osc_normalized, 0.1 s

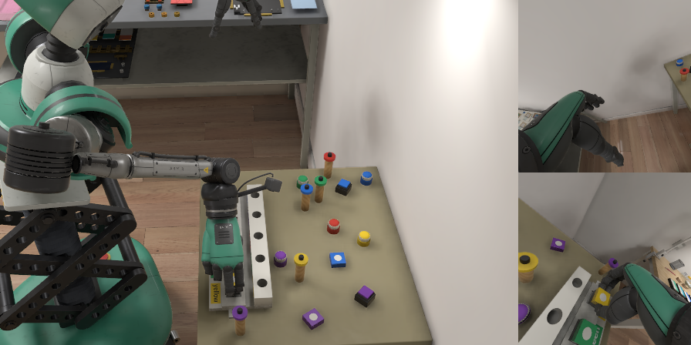R 276 -539 51, -1 -2 -100, -34 -94 2, 25, tips 14 25 124, 24 65 125, 7 65 126, -11 43 56, -22 42 51. L 513 -16 287, 0 0 -100, -100 0 0, 96, tips 15 12 123, 21 -106 124, 4 -106 125, -13 -107 122, -28 -104 102. Base. Camera 27 -1178 960, 32 67 -67, 91 -42 1

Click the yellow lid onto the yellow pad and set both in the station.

[-0.001, -0.006, -0.012, -0.006, -0.012, -0.014, 0.80, 0.000, 0.000, 0.000, 0.000, 0.000, 0.000, 0.000, 0.000, 0.000, 0.000, 0.000, 0.000, 0.000, 0.000, 0.000, 0.000, 0.000, 0.000, 0.000, 0.000, 0.000, -1.00, 0.000, 0.000, 0.000, 0.000, 0.000, 0.000, 0.000, 0.000, 0.000, 0.000, 0.000, 0.000, 0.000, 0.000, 0.000, 0.000, 0.000, 0.000]
